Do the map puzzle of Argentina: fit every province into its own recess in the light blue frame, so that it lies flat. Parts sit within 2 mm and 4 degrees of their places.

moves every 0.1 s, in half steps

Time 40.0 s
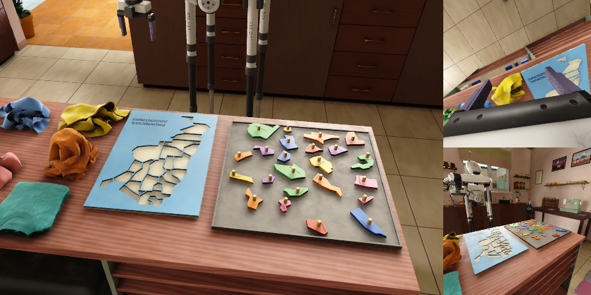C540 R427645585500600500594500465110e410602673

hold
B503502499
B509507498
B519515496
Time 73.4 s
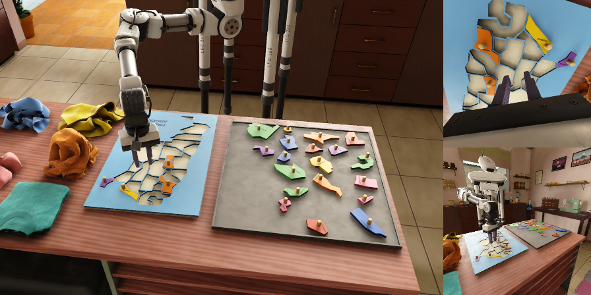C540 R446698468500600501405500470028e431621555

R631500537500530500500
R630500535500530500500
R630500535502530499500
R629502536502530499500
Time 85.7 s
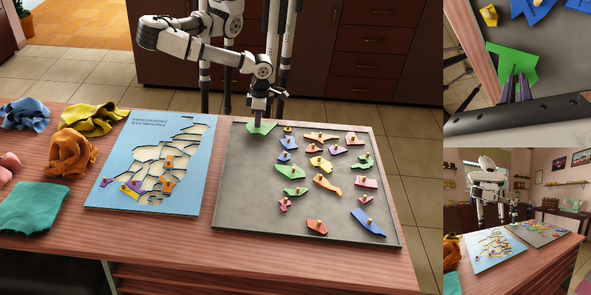C540 R536702524500600500486500401009e450619533

R435458481500490500500
R410474473500486500500
R394488466500484500500
R385498465501482502500
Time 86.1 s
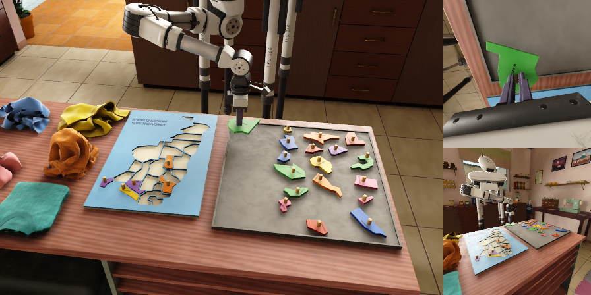C540 R516696518500600500496500400009e437615548

R383500465501482502500
R383500465500482500500
R381500463498482501500
R383500465498482501500
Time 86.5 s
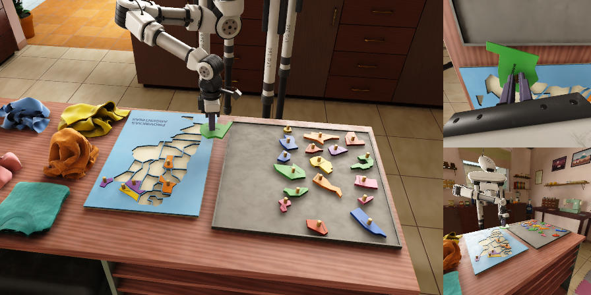C540 R492696511500600500509500400009e427616566

R384500463500482500500
R384500463500482500500
R381500463500482503500
R383500465500482503500
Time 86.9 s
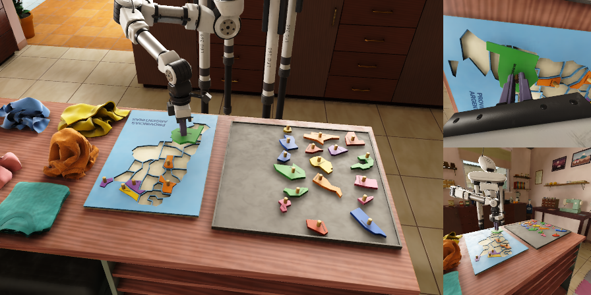C540 R471696504500600501520501402009e422618578

R385500465500482500500
R392506467500482500500
R402512469498484501500
R419526474498488501500
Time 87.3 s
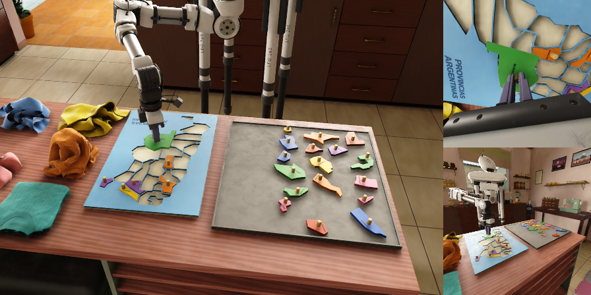C540 R446698497500600501533500406009e421621582

R435536481498490501500
R457534486
R474524490500496500500
R489512496
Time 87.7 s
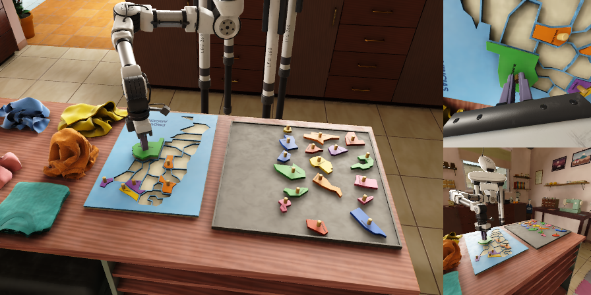C540 R438704495501600501537500407009e420625581

hold
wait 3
R500502500
R500506500
R500508500
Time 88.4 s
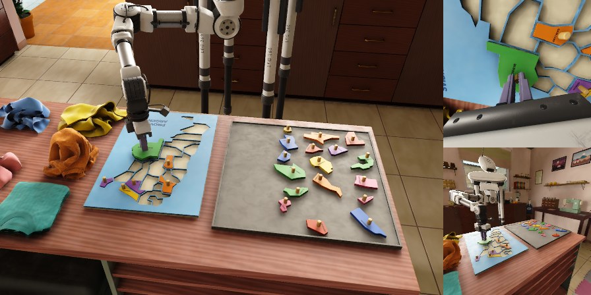C540 R438705495501600501537500407009e420626581

R500510500
hold
hold
hold
R500502500
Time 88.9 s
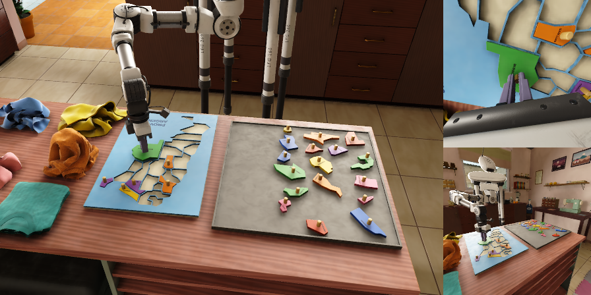C540 R438706495501600501537500407009e420627581

R500506500500500500519
R500506500
hold
hold
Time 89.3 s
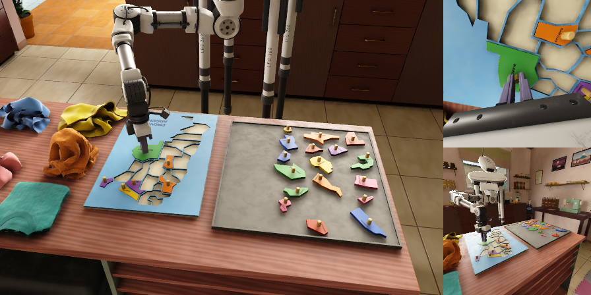C540 R438707495501600501537500407016e420627581

hold
hold
hold
hold
R514478499
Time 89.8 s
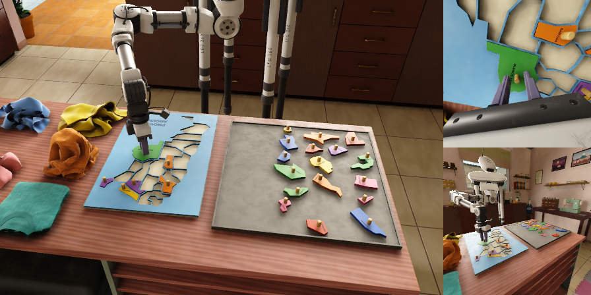C540 R438707495501600501537500407028e420627581

R533458499
R564452496501502502500
R590462496
R616478492500502500500
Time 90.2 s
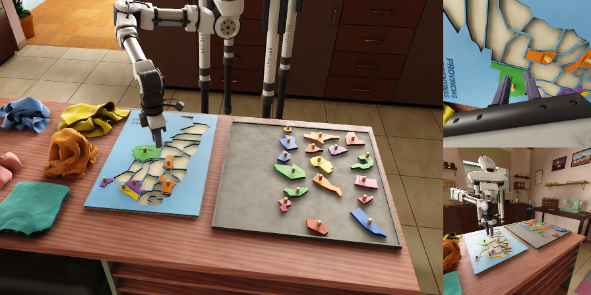C540 R450699494500600501536501407028e422622577

R629492492
R637498493500502500500
R636500492500504500500
R636500492
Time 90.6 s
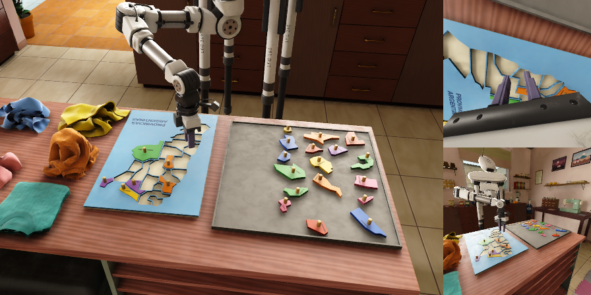C540 R477697492499600501534501406028e427620564

R634500493499502498500
R637500493499502498500e549510412
R636500492500504500500
R636500492
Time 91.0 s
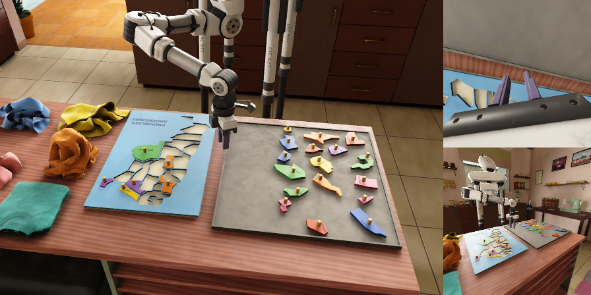C540 R508698490499600500532501405028e437621546

R636500492502502499500
R636500492500502497500
R633500491499504498500
R624500493
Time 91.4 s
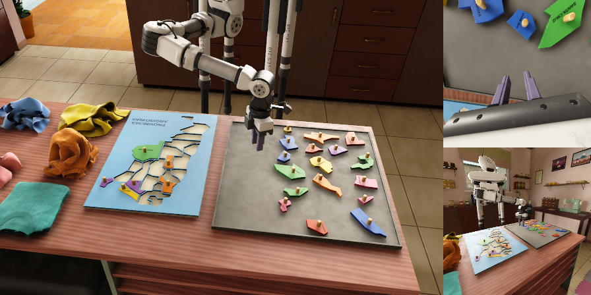C540 R536698488499600500530501405028e454622528

R614502494500502500500
R594506495
R574512496499502498500
R549512496
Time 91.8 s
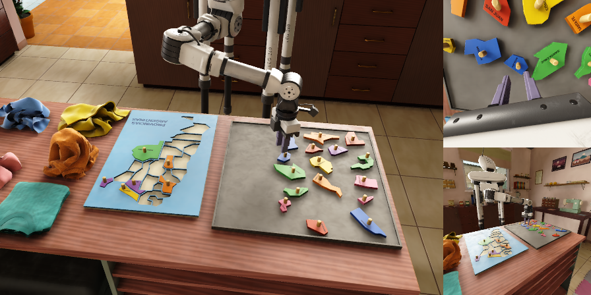C540 R554699487499600500529501404028e470623518

R529512497
R512506498500500500500
hold
R500500500
hold
R500502500
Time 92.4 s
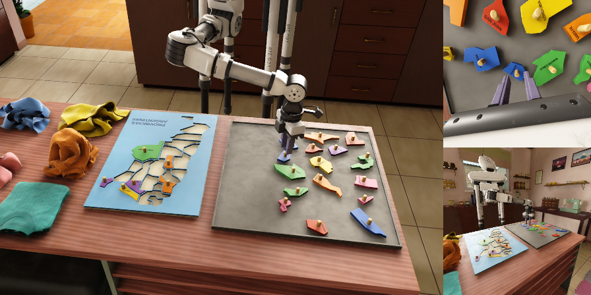C540 R557700487499600500529500404028e473624517

R500512500
R500524500
R500528500
R500524500500500500472
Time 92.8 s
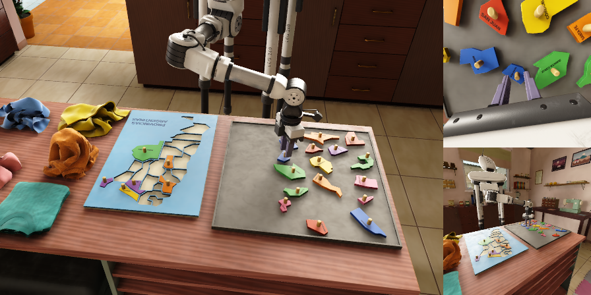C540 R557704487499600500529500404028e474626516

R500516500
R500508500
hold
hold
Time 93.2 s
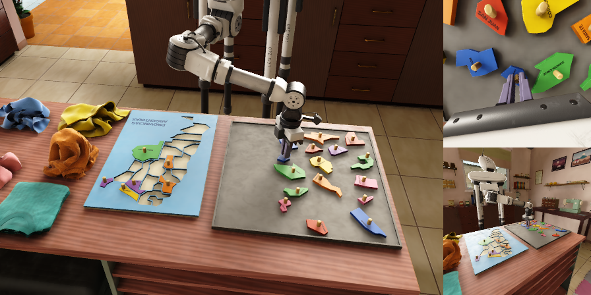C540 R557706487499600500529501404009e474627516

hold
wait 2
R492478499
R480458498500498500500
R455450496
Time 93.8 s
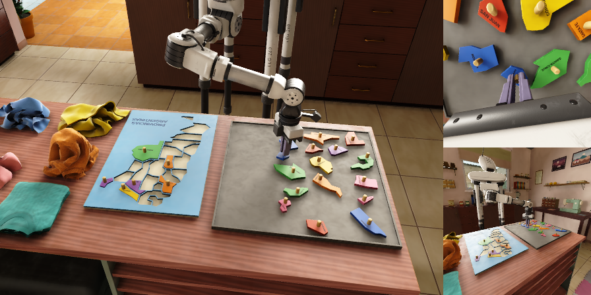C540 R555702487499600500529500404009e472625517

R428458495500496500500
R400474492500494500500
R381490492500492500500
R372498489500492500500
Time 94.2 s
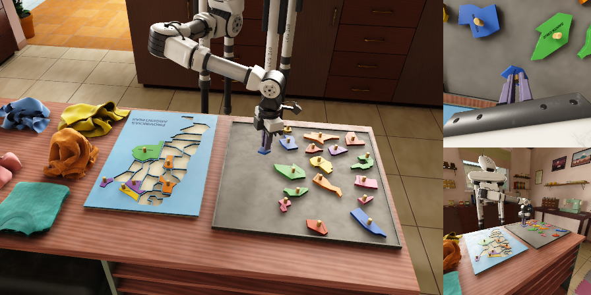C540 R539696486500600500532500405009e457621526

R370498488501490502500
R372500489501490502500
R372500489501492502500
R370500491500492500500
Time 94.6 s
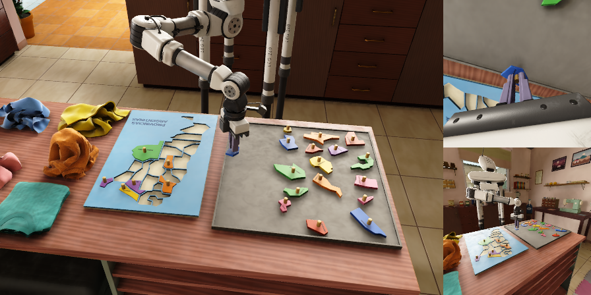C540 R510696483500600500539501408009e442621540

R369500489500492500500
R370500488500492500500
R370500488500492503500
R372500489500492503500
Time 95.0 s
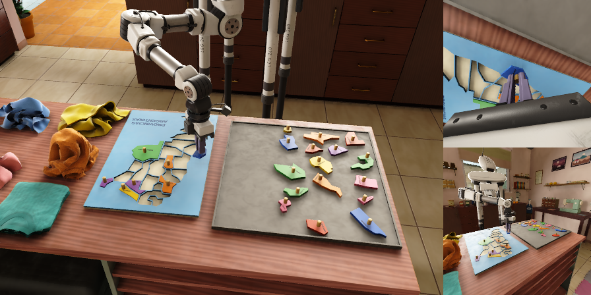C540 R486696481500600501544500410009e431621554

R370500491500492500500
R372500489500492500500
R372502489500492500500
R380506490500492503500
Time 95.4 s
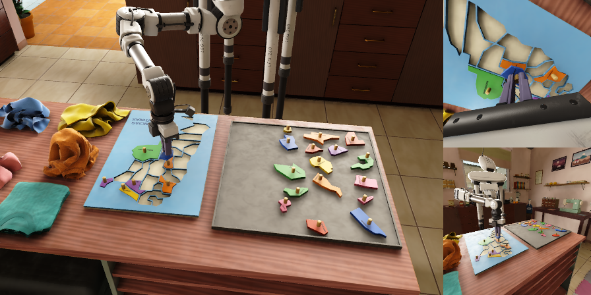C540 R456696479500600501550500413009e426623563

R390514490498492501500
R410526491498494501500
R428536495500496500500
R455534496
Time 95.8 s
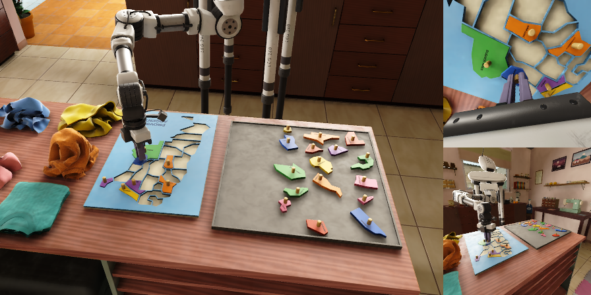C540 R437701478500600501554500416009e425627566

R473524496501498502500
R487512497
hold
hold
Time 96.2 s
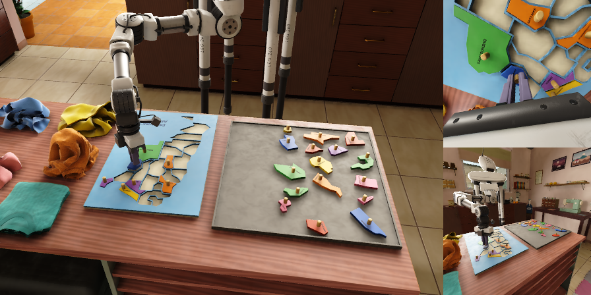C540 R433704478500600501554501416009e425629565

hold
R501502502
R501506502500498500500
R498510501
R500510500
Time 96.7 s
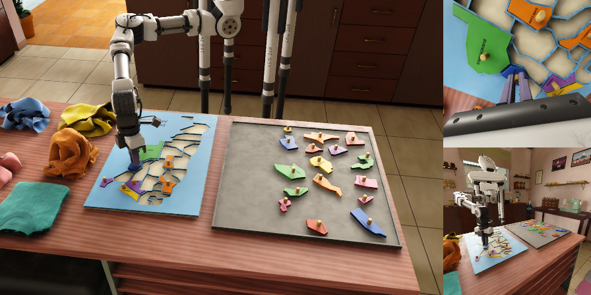C540 R433705478500600501555501417009e425630565

R500506500
hold
hold
R500504500
R500506500500500500519
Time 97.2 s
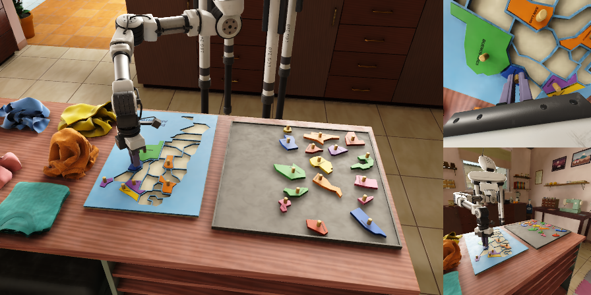C540 R433707478500600501555501417009e425630565

R500506500
hold
hold
hold
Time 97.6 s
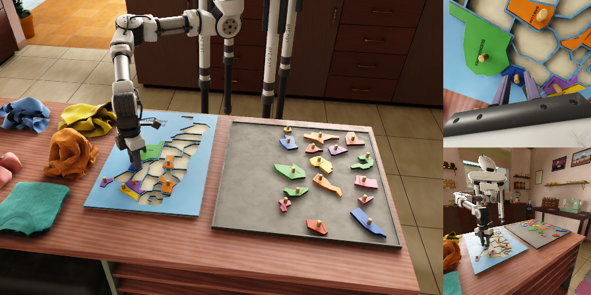C540 R433707478500600501555501417028e425630565

hold
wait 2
R504478499
R510458497500498500500
R530450493498496501500
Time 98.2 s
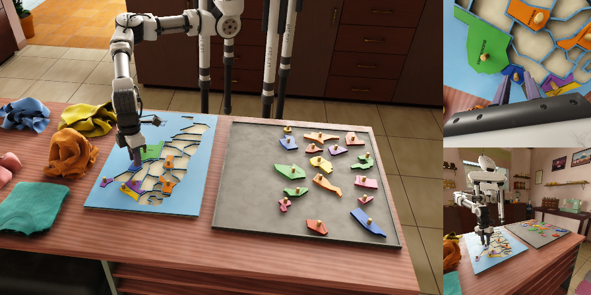C540 R434703477499600501555501417028e425628565

R555462488500494500500
R584476480500490500500
R605490473500488500500
R619498472500486500500
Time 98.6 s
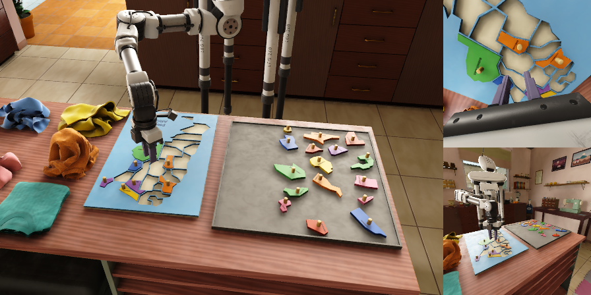C540 R449697474499600500560501420028e428625560

R624500470502486499500
R625500469500484497500
R622502469499484498500
R622502469500486500500
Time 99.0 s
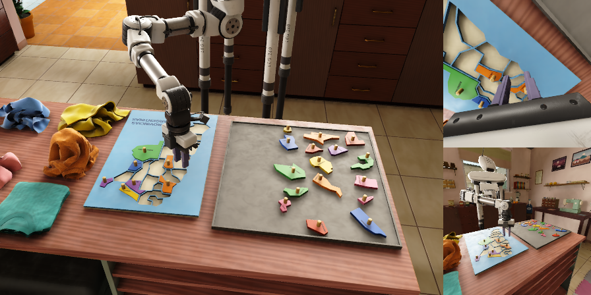C540 R475697467500600500569501427028e435625547

R624500470500486500500
R625500469500486500500
R624500470499486498500
R624500470499484498500
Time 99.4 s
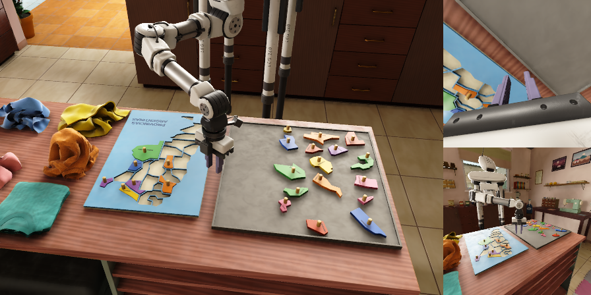C540 R500698461499600501576501435028e448626533

R622500469499484498500
R624500468500486500500
R622500469500486500500
R624498470500486500500
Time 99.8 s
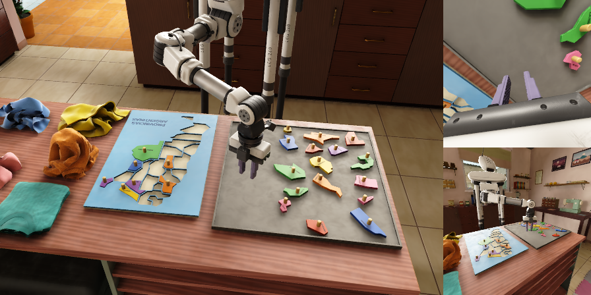C540 R525698454499600501582501443028e465627520

R621498470499486498500
R615500473499486498500
R603502474499486498500
R586506478498490501500
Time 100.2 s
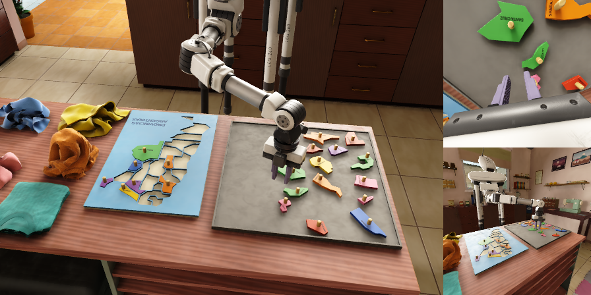C540 R549698449500600501587501452028e486630512

R568512482498492501500
R545514489
R526512494499496498500
R510506497
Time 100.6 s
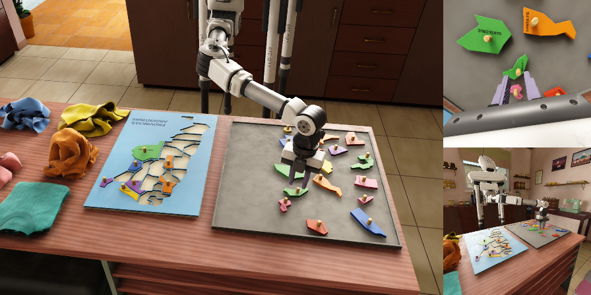C540 R559700446499600501589501455028e497632510

hold
hold
hold
R500514500
R500526500
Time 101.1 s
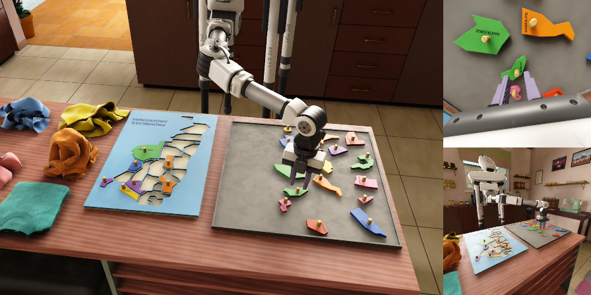C540 R560701446500600500590500456028e497632510

R500532500
R500524500500500500472
R500516500
R500508500
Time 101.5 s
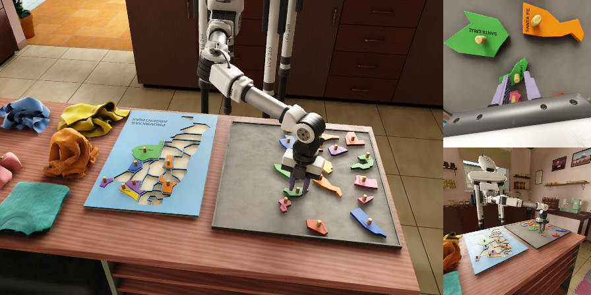C540 R560706446500600500590500456028e497635510

hold
hold
hold
hold
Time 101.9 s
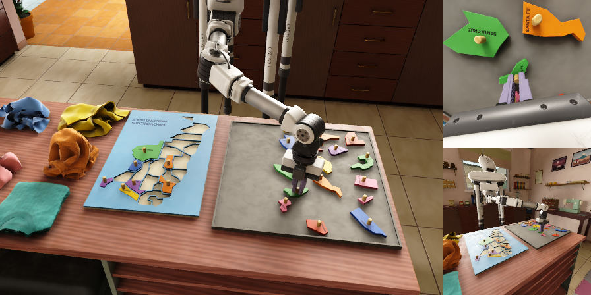C540 R560707446500600500590500456009e497635510

hold
hold
R493478501500502500500
R480456504500506500500
R454448507500514500500
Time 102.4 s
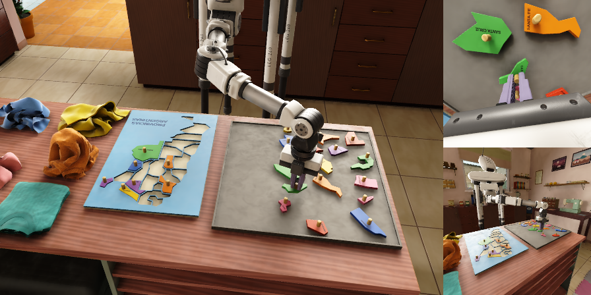C540 R557701446500600500588500453009e495633510

R426458514500520500500
R399474519502528499500
R380488521502534499500
R369496523503538500500
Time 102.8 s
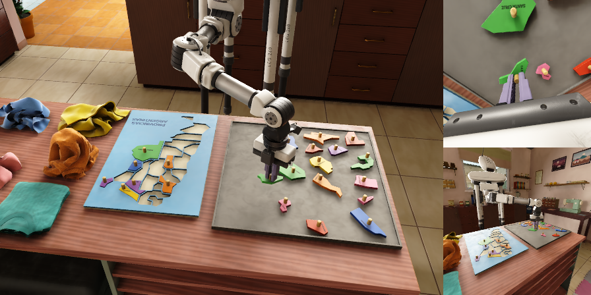C540 R536696450500600500576500436009e477628515

R367500524501538502500
R369500523501540502500
R369500523500538500500
R369500523500538500500
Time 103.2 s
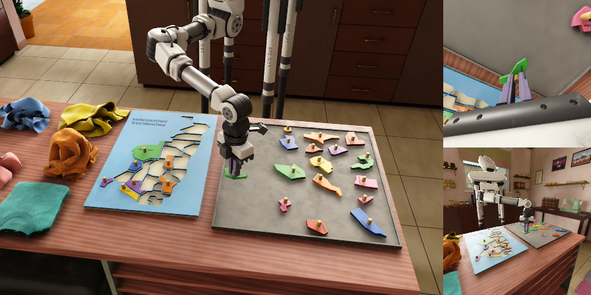C540 R509696455500600500556500417009e457626525

R367502524500538500500
R369500523501538502500
R370502525501538502500
R379506523500536500500
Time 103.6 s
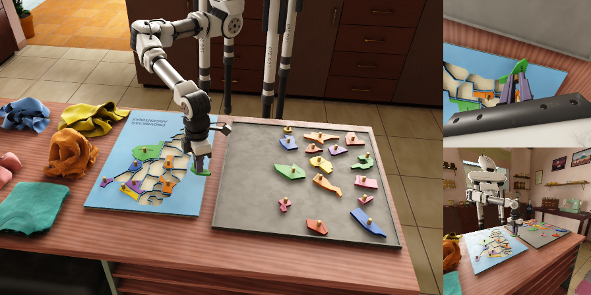C540 R482696460500600500531500405009e443624538

R389514519500532500500
R409526516500526500500
R429538512500520500500
R452536508500514500500
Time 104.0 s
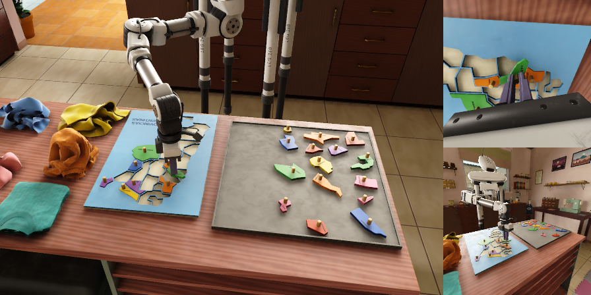C540 R466701463500600500516500401009e435627547

R471526506500508500500
R486512501500504500500
hold
hold
hold
